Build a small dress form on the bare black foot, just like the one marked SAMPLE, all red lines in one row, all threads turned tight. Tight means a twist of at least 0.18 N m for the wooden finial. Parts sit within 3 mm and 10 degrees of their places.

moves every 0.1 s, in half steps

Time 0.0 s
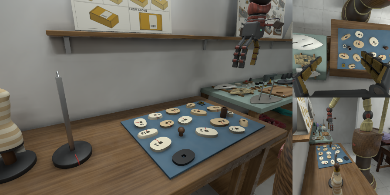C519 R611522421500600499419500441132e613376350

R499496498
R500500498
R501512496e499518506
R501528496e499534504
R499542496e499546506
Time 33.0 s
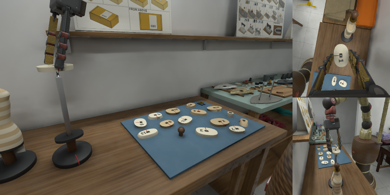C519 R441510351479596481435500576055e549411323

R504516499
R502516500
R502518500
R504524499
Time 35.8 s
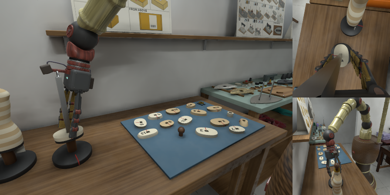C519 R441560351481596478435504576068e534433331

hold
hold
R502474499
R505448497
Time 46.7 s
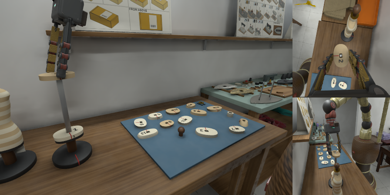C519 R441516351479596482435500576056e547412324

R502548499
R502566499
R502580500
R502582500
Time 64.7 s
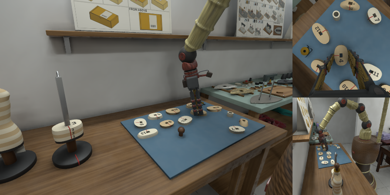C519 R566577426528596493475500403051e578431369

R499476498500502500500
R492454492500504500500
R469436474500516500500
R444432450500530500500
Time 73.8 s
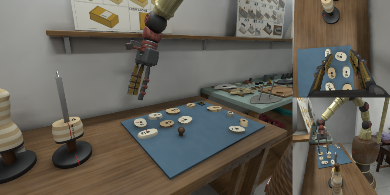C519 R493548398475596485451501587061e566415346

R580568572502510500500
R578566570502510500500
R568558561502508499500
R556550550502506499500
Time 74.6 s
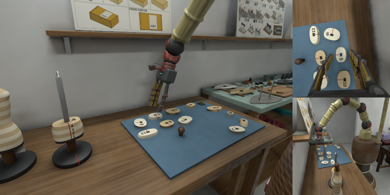C519 R513568416474596488457500591061e571426361

hold
hold
hold
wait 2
R500496498
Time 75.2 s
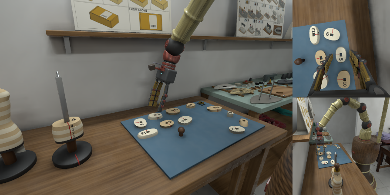C519 R512568416474596488458500591061e571426361

hold
hold
hold
R504512499500502500500
R505526497
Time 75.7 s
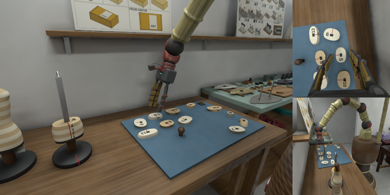C519 R512569416474596488458500591061e571427362

R505532495
R502528499500500500483
R502522499
R502514500
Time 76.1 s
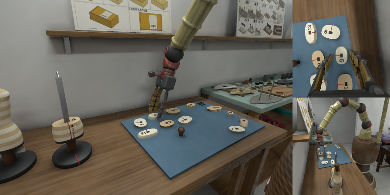C519 R513576415475596488458500591061e569431364

R502506499
hold
hold
hold
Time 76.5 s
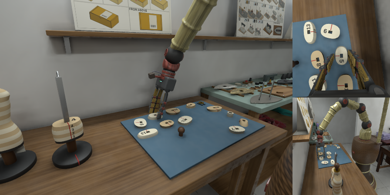C519 R513577415475596488458500591047e569432364

hold
hold
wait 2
R500476498
R496450491
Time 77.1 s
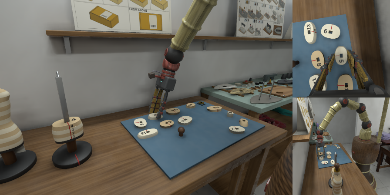C519 R513576415475596488458500591046e569431364

R475426474500496500500
R455416455500494500500
R440412441500492500500
R435412436498492500500
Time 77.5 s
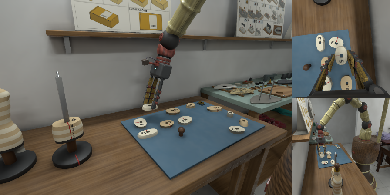C519 R504559407475596488455500589046e569421354

R433414435498492500500
R433416435498490501500
R432414433498490501500
R432416433500492502500
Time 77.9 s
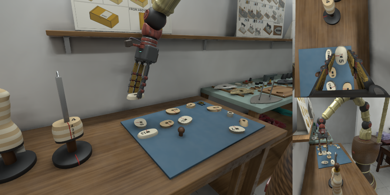C519 R489542393476596486449500586046e566413342

R432416433500492502500
R432418433498490500500
R430418432498490500500
R430420432498492501500
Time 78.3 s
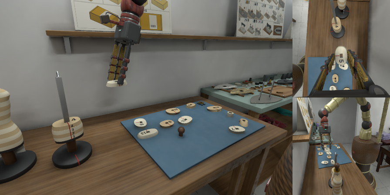C519 R473525379477596485444500583046e563408333

R430420432498492501500
R430420432500490502500
R427428427500490502500
R425440427498492501500
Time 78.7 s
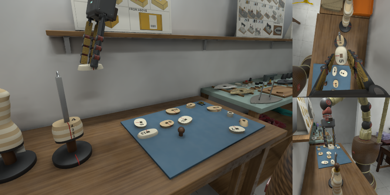C519 R456509364478596483438499579046e559406326

R427466434498494501500
R435492444498494501500
R454510460
R475516476500498502500
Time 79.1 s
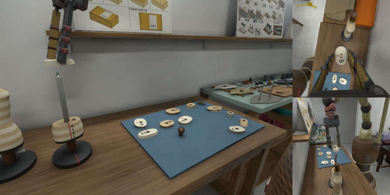C519 R442506352479596482435500576046e550410323

R494508490
hold
hold
hold
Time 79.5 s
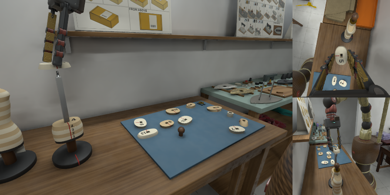C519 R441507351478596482435500576046e549411323

hold
hold
R504504501
R506510501
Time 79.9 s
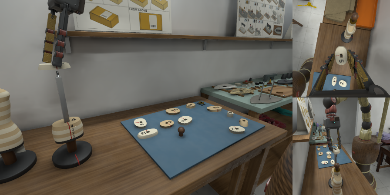C519 R440508351478596482435500576046e549411323

R506514501
R504516501
R504518499
R504518499
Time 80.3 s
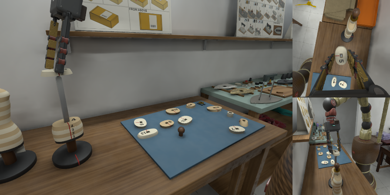C519 R441513351478596482435500576046e548412323

R502520499
R502526500
R502546500
R502564499
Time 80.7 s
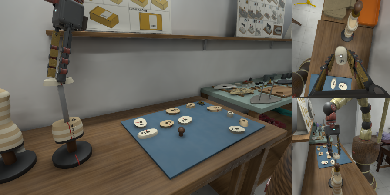C519 R441520351478596482435500576046e547414324

R502578499
R502580499
R502576499
R502568500
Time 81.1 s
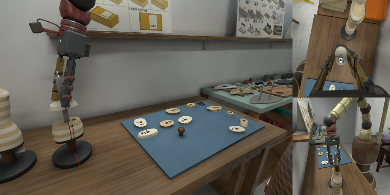C519 R441537351479596481435500576045e542421326

R504554501
R504540501500500500513
R504522501
R502512499
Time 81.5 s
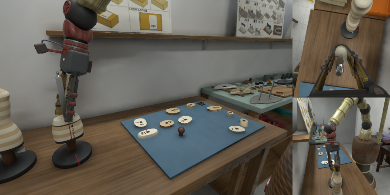C519 R441548351479596481435501576045e539425328

R502502499
hold
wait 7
R504496501
hold
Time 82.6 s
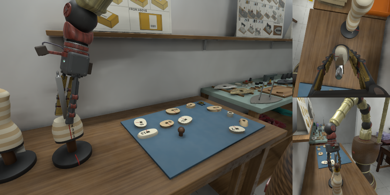C519 R441548351479596481435500576059e538425328

hold
hold
R504472499
R504446499
R502408499
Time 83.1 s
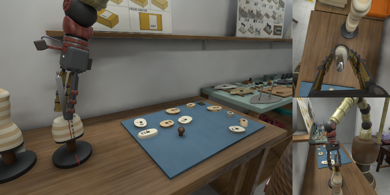C519 R441543351479596482435500576059e540423327

R505384497
R502370499
R504378499
R507400504
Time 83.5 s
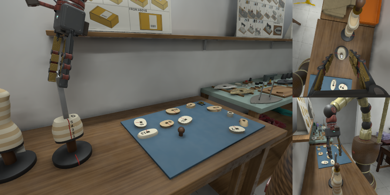C519 R441518351478596482435500576059e547414324

R514426509500500500497
R539464528
R565494548502500500500
R587520566502502500497
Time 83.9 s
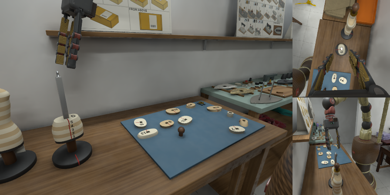C519 R449510357478596482435499576055e554408324

R598532574504502501500
R601540577504502501500
R601542577
R602544575504500501500
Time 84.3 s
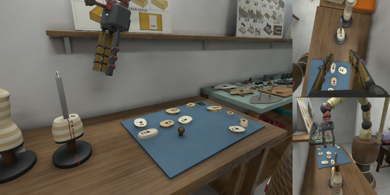C519 R470518373477596484436497577055e565405329

R602546575
R602544575504502499500
R601546577504502499500
R600548575
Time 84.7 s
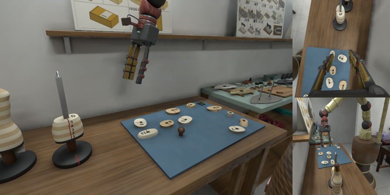C519 R491529389476596486437495577055e572405336

R599548577504502501500
R599546577
R601546577504500499500
R602546575504500499500
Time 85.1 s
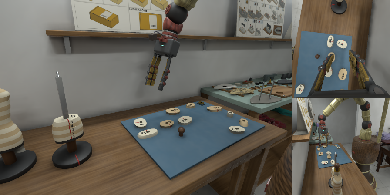C519 R513539405475596488437493578055e579409345

R600548575504500499500
R599548577504502499500
R599548577504502499500
R600548575504502501500
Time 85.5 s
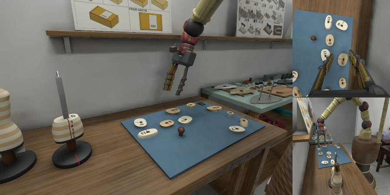C519 R534550421474596490438491578055e586414356

R599548577506500501500
R596546582506496499500
R590544583506492499500
R578538578504490499500
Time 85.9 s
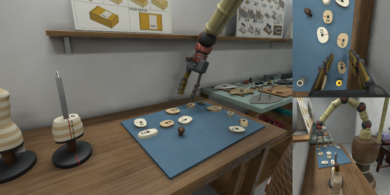C519 R553560436473596492436489576055e594423369

R563532566504488499500
R542524549504490499500
R522518528504494499500
R507508512
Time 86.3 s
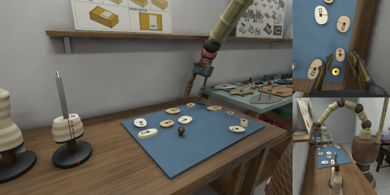C519 R565568450473596491431487571055e598431377

hold
hold
R500496498500498500500
hold
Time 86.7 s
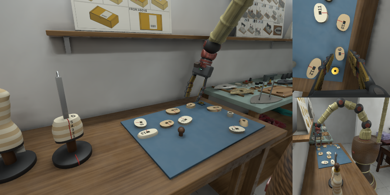C519 R565568450473596492430487570055e599432378

hold
hold
hold
R497496495
R495496495
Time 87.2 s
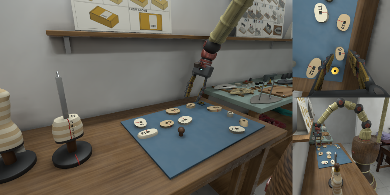C519 R565568450473596491430487570055e598432378

hold
hold
hold
R501510496495504497500
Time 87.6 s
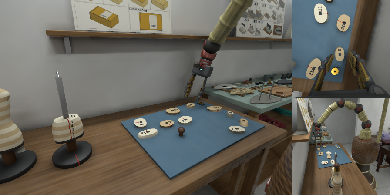C519 R565568450474596491430487570055e598432378

R501524494489504493500
R499532496487502493500
R498530500487500493481
R499522498491498496500
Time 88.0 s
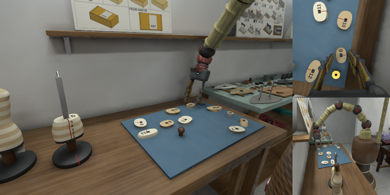C519 R565576450478596482431498572055e596438383

R499514498495498497500
R500504498
hold
R501496496500500500500
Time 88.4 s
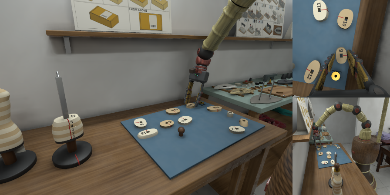C519 R565577450479596480430500572044e595441385

hold
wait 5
R500498498
hold
hold
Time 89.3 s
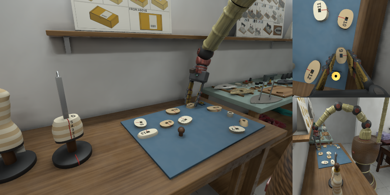C519 R565577450479596480430500572040e595441385

R501482496507502504500
R501462494513502507500
R500448492517500508500
R492448482515494508500
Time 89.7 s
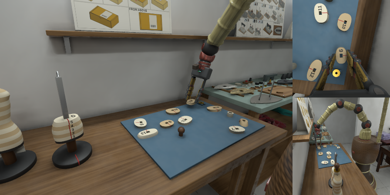C519 R565570449475596489430490571040e597434379

R473454459507482504500
R452456433500472500500
R436454413497462497500
R430448406496456499500
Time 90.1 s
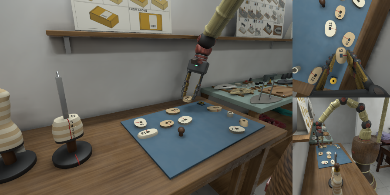C519 R554560434477596485416488553040e593424370

R426446403496450499500
R423446406497448497500
R420444410497444497500
R420442413497442497500
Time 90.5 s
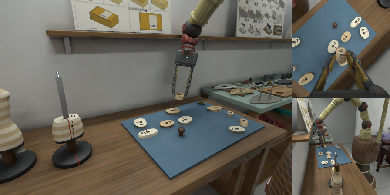C519 R537549415487596477402491517040e584417358

R419442415497442497500
R417440417496440499500
R414440418498438500500
R413442422499436498500
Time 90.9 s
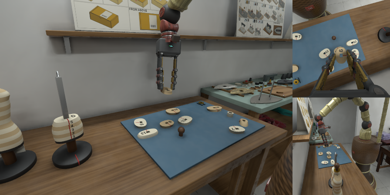C519 R521539400498596473403492478040e574412348

R411442426499436498500
R408442429499434498500
R407444431499432498500
R406444435500430498500
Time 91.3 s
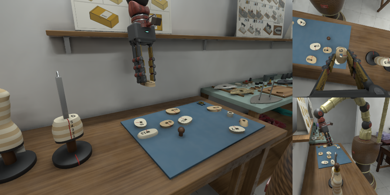C519 R498526383516596477430495429040e563412339

R406444437500428500500
R405442439500428500500
R405440441502430500500
R405442441502430499500
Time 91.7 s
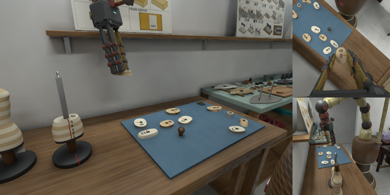C519 R477514370526596490476496403040e550414331

R403444440502428500500
R401450440502426500500
R401460440504426501500
R404476443504428501500
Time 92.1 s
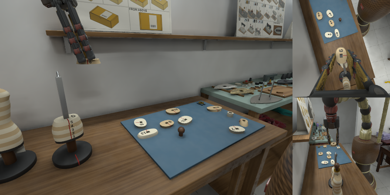C519 R454505357528596506531498405040e537420322

R413492449503436503500
R428506458503446503500
R453514473501462502500
R473514483501476502500
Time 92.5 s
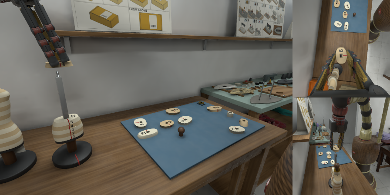C519 R440507350523596517562499422040e528428315

R491508494
R500500498
R502496500500500502500
hold
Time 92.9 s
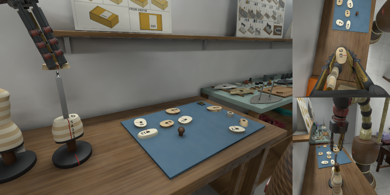C519 R439507349522596518564500423040e527428314

R502498499
R500504500
R498512500
R500518500
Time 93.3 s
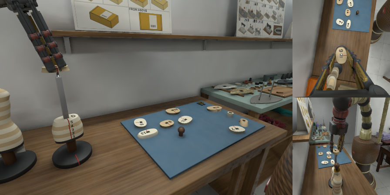C519 R438510349522596518564500423040e526430314

R502518500
R504518499
R504520499
R504534499
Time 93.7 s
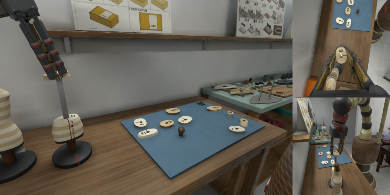C519 R438514349522596518564500423040e526431314

R504554501
R501576502
R502602500
R500596500
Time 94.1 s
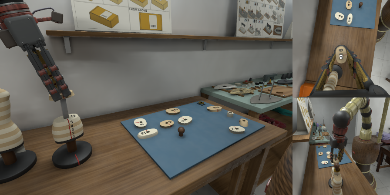C519 R438532349523596518564499423041e523435315

R502574500
R504556501
R503544503500500502511
R501526502
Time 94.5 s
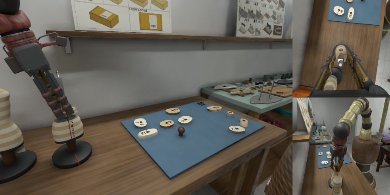C519 R439544349523596517564499423041e521440315

R501514502
hold
R501498502
hold
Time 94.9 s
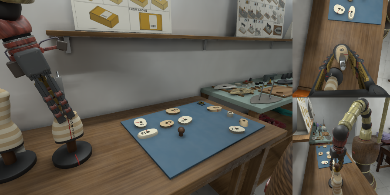C519 R438545350522596518564499423053e520442316

hold
R505494497
hold
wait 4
R506494501
